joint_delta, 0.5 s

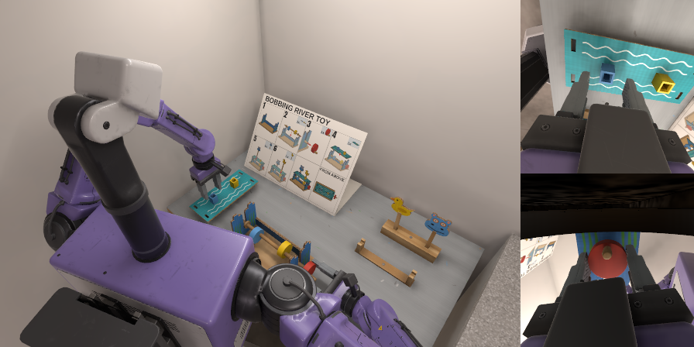R joints 85 115 43 129 7 -53 48, 283 -241 62, 41 90 -17, -91 38 -16, 52. L joints 147 -10 10 112 14 -39 88, 457 155 89, 0 0 -100, 93 -38 0, 50. Torso joints 740. Base. Camera -172 -330 898, 65 30 -70, 36 -93 -7

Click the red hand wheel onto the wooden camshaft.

R500499500499500499500490 L433488491489488567478500 B500500499
